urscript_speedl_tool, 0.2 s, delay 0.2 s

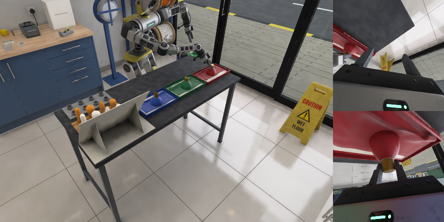R 383 881 1651, 67 74 -10, 14 1 99, 33. L 229 765 1942, 33 94 -9, 24 1 97, 80. Base. Camera 967, 0 64 77, 100 0 0

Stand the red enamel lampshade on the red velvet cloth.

speedl(in_tool([0.000, 0.002, 0.000, 0.00, 0.00, 0.00]), a=5) # right
rq_move(97) # right
speedl(in_tool([0.000, 0.000, 0.000, 0.00, 0.00, 0.00]), a=5) # left
rq_move(70) # left
set_base([0.000, 0.000, 0.00])
